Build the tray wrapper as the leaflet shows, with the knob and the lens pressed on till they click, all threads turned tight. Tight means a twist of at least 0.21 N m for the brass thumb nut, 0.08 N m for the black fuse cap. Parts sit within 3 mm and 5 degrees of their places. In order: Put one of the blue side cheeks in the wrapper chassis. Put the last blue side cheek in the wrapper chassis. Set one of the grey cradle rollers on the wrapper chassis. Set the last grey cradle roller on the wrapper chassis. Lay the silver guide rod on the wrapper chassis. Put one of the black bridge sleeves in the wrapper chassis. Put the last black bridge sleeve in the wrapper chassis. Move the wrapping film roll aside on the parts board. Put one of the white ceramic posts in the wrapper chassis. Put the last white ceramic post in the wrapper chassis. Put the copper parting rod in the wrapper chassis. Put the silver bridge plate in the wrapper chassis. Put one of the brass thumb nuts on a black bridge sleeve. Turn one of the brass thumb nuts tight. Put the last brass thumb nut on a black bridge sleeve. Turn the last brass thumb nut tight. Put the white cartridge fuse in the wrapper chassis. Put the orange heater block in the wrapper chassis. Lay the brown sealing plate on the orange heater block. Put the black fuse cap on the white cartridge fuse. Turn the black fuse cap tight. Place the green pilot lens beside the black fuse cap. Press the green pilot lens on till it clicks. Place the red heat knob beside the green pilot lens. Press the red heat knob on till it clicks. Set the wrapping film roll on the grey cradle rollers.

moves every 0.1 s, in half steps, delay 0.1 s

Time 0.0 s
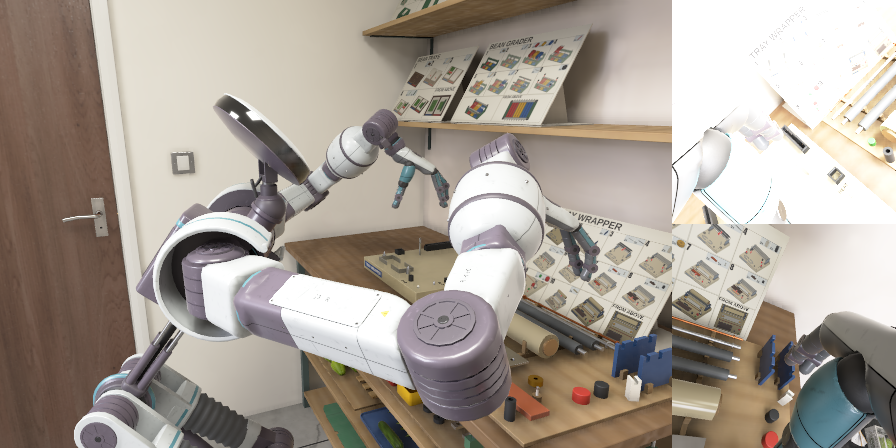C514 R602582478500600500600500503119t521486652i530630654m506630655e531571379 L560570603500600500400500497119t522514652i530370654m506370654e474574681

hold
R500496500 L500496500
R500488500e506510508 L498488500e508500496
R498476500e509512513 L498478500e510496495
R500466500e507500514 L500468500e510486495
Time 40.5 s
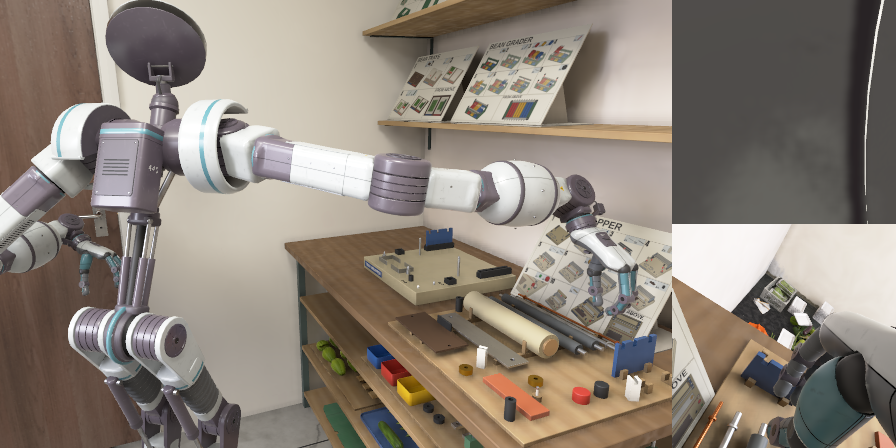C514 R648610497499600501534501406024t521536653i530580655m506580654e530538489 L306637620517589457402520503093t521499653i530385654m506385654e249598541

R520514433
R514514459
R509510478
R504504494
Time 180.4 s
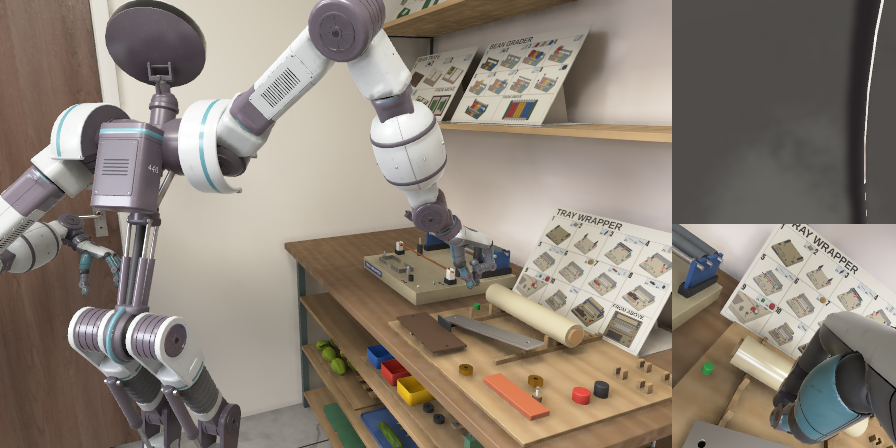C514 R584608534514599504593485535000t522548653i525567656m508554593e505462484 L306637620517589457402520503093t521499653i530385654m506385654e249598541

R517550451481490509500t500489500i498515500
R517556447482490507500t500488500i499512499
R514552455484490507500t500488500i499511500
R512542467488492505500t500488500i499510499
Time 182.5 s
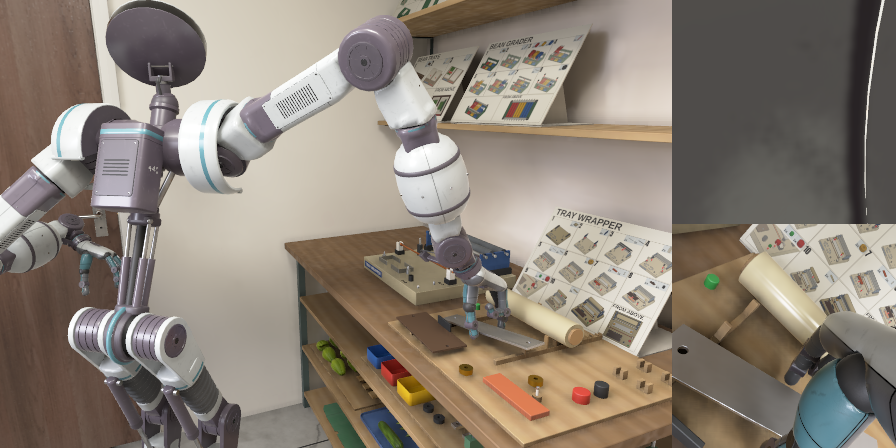C514 R588631519507599487589500546044t521514653i521602655m508554593e518476489 L306637620517589457402520503093t521499653i530385654m506385654e249598541

hold
Rt500505500i500496500
Rt500504500i500495500
Rt500504500i500495500
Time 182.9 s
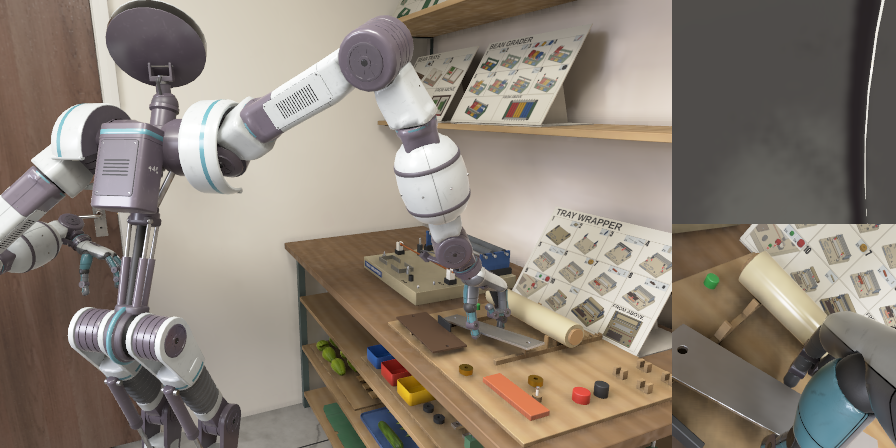C514 R588631518507599487589500546037t521519653i521598655m508554593e518476489 L306637620516589457402519503093t521499653i530385654m506385654e249598541

Ri500495500
Rt500499500i500494500
Rt501505499i501493499m500500499
Rt501515498i502485498m501500496
Rt502524495i503478495
Rt501524495i503478495m500500496
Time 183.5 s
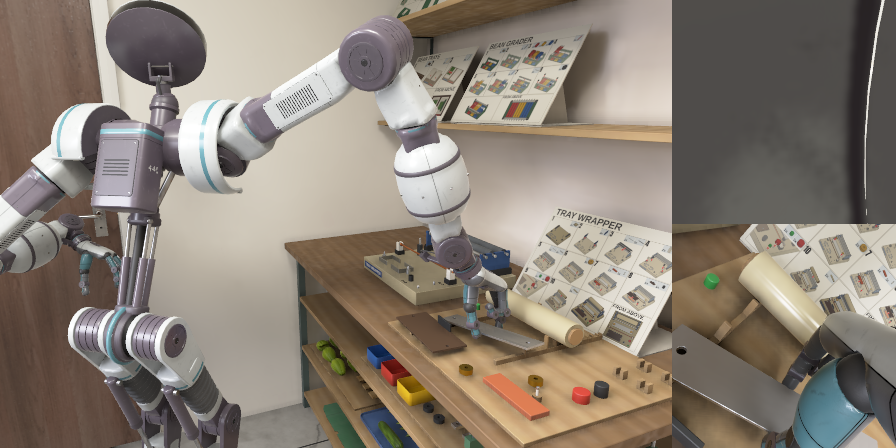C514 R588631518507599487589500546032t522521653i522593655m508554591e518476489 L306637620516589457402519503093t521499653i530385654m506385654e249598541

Rt501525495i503476495m500500496
Rm500500496
Rm500500496
R500498500m500500496
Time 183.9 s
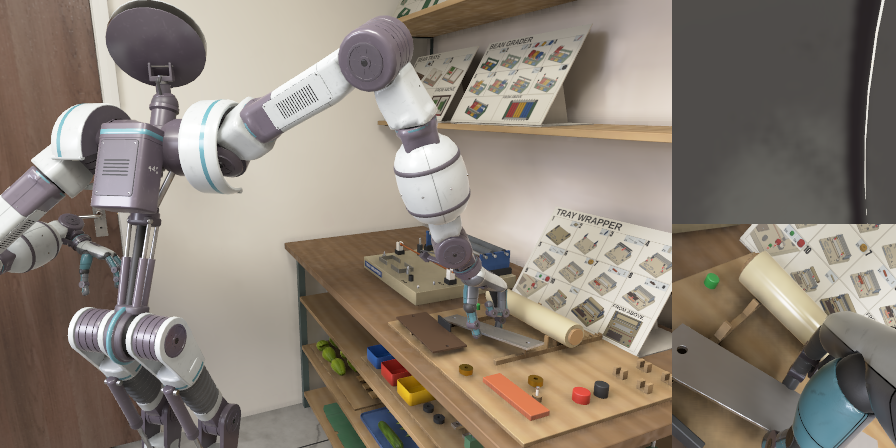C514 R588631518507599487589500546031t522522653i522592655m509554586e518476489 L306637620516589457402519503093t521499653i530385654m506385654e249598541

R500494500
R500488500m500500496
R500478500
R498466500
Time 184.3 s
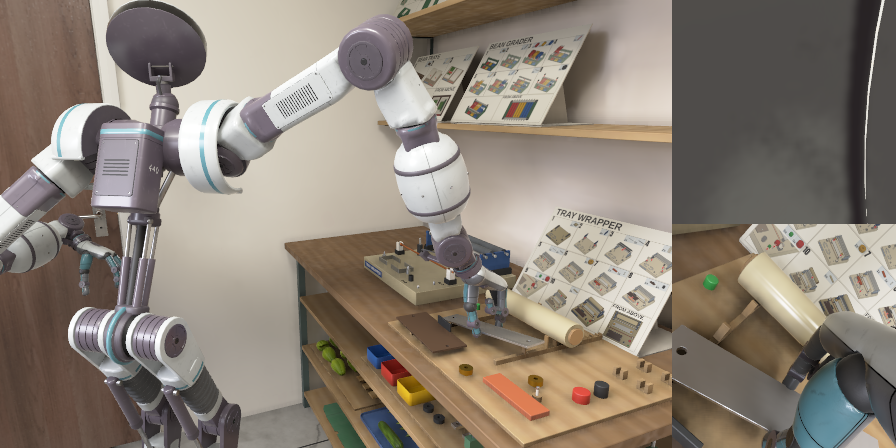C514 R588630518507599487589500546031t521522653i522592655m509554582e518475489 L307637620516589457402519503093t521499653i530385654m506385654e249598541

R498456500t502525495m500501498
R500448500
R500448504
R500448506
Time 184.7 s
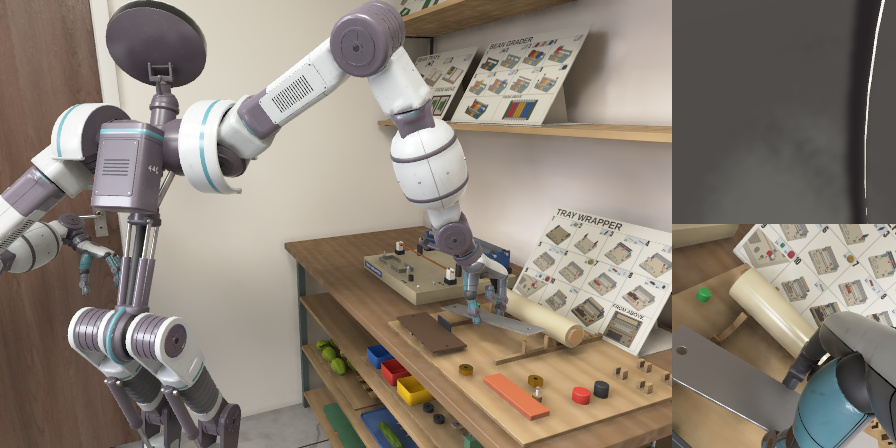C514 R588622518507599486589500546031t521522653i522592655m509555579e514468489 L306637620516589457402519503093t521499653i530385654m506385654e249598541

R497452522504500496500e482466505
R496458540507500490500e484474503
R495464564511502485500e490484503
R491470584513502481500
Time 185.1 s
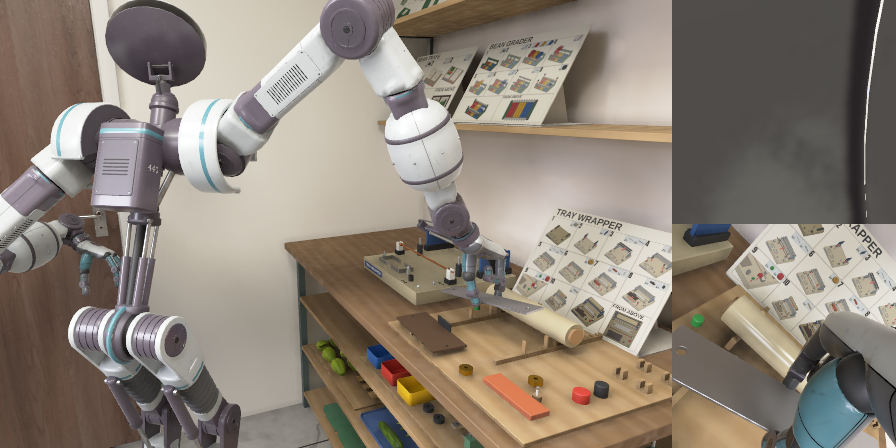C514 R588611523510599489589496546031t521522653i522592655m509555578e510460490 L306637620516589457402519503093t521499653i530385654m506385654e249598541

R489474600515502479500
R488478610515504477500
R490480614515504479500e527518515
R492480614513502485500e533518526
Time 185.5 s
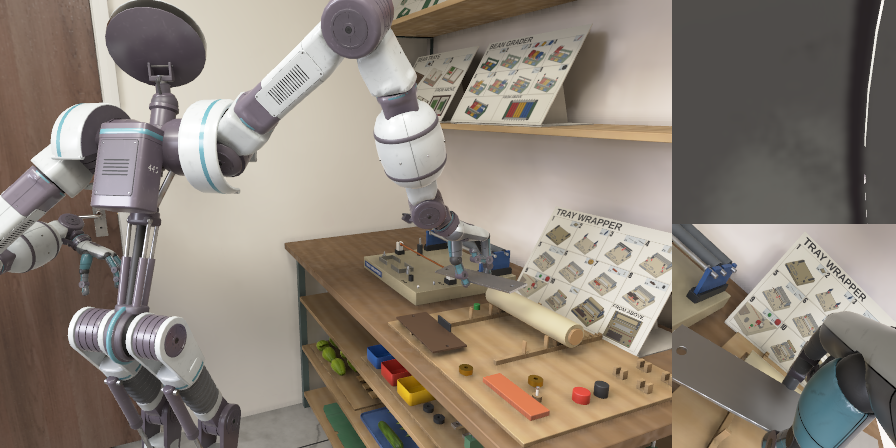C514 R587605544526597499588477542031t521522653i522592655m509555578e511461492 L306637620516589457402519503093t521499653i530385654m506385654e249598541

R492482614511502491500e536516534
R494482616506502494500
R494482616504502498500
R494484616504502500500
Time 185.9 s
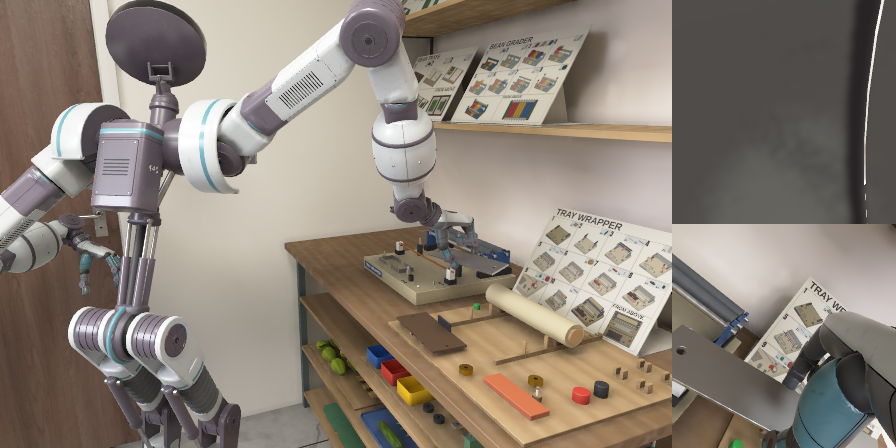C514 R585601570533594505586467539031t521522653i522592655m509555578e519464499 L306637620516589457402519503093t521499653i530385654m506385654e249598541

R494488616506502500500e542528544
R494492616e544536544
R496496616504500500500e546548541
R496500616504502502500e546558539
